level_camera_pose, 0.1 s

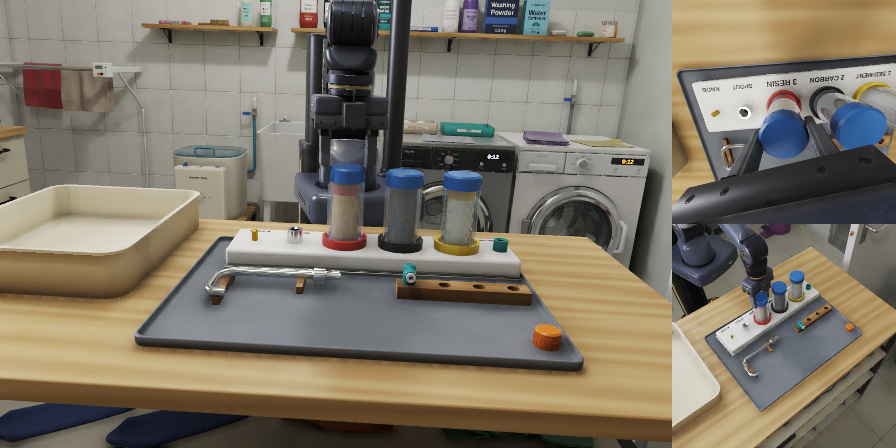R 22 166 846, 0 100 0, 99 0 17, 57. Camera 318, 1 28 96, 100 -3 0
R506542462500600500599500517057

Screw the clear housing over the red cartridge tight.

R506541462500600500599500517072
